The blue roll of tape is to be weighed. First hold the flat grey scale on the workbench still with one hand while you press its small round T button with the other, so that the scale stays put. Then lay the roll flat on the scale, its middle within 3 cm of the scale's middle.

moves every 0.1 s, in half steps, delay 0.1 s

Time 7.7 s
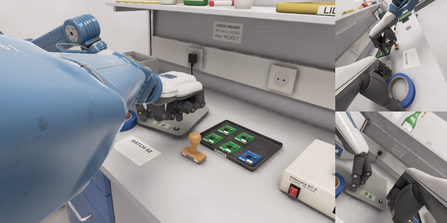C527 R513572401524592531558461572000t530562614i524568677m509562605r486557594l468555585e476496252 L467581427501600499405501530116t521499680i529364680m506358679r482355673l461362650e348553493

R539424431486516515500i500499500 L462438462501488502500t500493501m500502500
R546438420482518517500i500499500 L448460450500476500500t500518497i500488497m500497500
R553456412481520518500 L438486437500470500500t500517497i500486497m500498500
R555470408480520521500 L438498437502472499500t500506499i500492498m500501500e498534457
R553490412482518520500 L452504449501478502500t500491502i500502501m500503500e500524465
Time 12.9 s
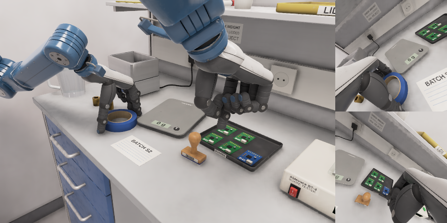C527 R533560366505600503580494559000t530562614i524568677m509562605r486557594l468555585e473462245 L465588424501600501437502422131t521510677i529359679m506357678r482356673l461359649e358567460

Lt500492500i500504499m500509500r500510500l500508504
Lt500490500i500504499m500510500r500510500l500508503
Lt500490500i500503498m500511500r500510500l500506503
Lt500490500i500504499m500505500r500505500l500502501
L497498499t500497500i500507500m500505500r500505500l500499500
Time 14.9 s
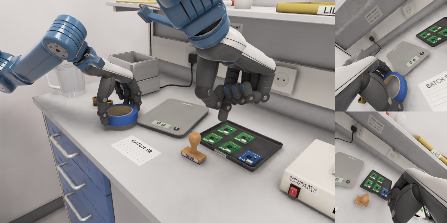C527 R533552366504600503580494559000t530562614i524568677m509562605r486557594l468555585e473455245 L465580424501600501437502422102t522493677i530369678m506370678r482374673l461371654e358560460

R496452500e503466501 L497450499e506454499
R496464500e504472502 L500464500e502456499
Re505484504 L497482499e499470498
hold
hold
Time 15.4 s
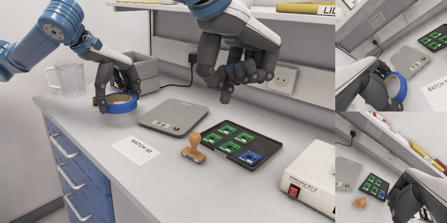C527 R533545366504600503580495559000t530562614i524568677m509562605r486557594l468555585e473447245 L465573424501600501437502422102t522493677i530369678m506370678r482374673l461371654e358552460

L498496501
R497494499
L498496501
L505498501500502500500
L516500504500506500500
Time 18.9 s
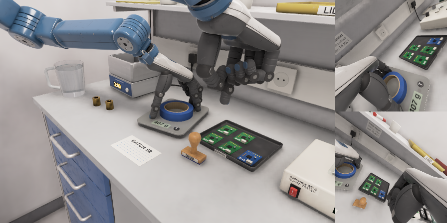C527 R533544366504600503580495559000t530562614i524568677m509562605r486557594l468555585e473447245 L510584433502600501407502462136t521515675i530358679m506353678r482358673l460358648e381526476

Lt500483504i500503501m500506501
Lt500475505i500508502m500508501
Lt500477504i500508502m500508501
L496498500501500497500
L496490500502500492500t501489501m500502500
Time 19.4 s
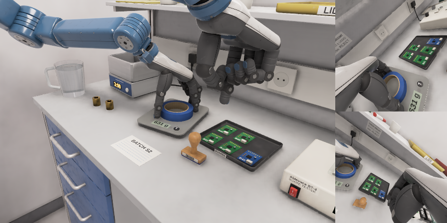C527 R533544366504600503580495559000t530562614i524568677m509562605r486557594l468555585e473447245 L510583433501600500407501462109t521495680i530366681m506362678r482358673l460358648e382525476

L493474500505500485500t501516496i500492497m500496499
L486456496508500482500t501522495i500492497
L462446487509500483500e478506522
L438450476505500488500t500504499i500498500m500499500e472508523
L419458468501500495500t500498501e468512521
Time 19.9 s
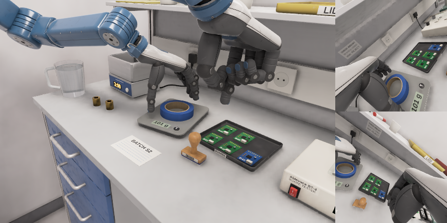C527 R533544366504600503580495559000t530562614i524568677m509562605r486557594l468555585e473446245 L504573431515599506409516463133t522512676i530357678m506358678r482358673l460358648e375528481

L411464466e471514517
L410470464i500501500e475514512
L411472466e477512509
L419472468e482508506
L429476474e488506503
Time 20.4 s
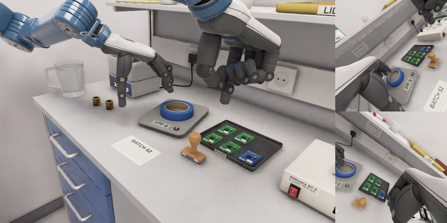C527 R533544366504600503580495559000t530562614i524568677m509562605r486557594l468555585e473447245 L485565422517598506409518462130t522510677i530358678m506358678r482358673l460358648e367531485

L449482481e496504500
L467490487
L483496494
hold
L496498500
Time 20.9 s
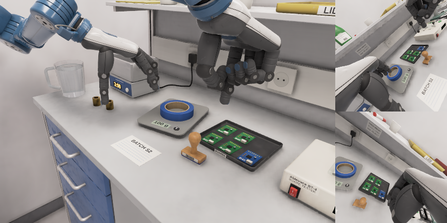C527 R533545366504600503580495559000t530562614i524568677m509562605r486557594l468555585e473447245 L475562419515599506409516463130t522510677i530358678m506358678r482358673l460358648e364533486

hold
hold
hold
hold
hold
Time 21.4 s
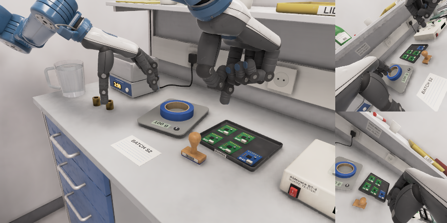C527 R533544366504600503580495559000t530562614i524568677m509562605r486557594l468555585e473447245 L475562419515599506409516463130t522510677i530358678m506358678r482358673l460358648e364533486

hold
hold
hold
hold
hold
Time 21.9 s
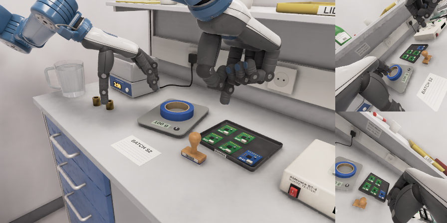C527 R533544366504600503580495559000t530562614i524568677m509562605r486557594l468555585e473447245 L475562419514599506409516463130t522510677i530358678m506358678r482358673l460358648e364533486

done
